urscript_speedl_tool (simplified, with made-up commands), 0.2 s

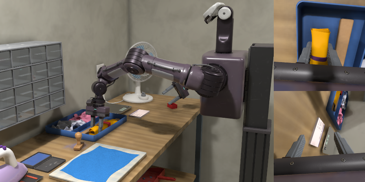R 172 479 1767, -82 50 -27, -48 -87 -15, 66. L -203 559 1465, -8 99 -15, -90 -1 44, 31. Base. Camera 1405, 0 24 97, 100 1 0

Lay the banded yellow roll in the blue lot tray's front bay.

right: speedl(in_tool([0.000, 0.000, 0.000, 0.00, 0.00, 0.00]), a=5)
right: rq_move(103)
left: speedl(in_tool([-0.001, -0.010, 0.020, 0.00, 0.00, 0.00]), a=5)
left: rq_move(194)
set_base([0.000, 0.000, 0.00])
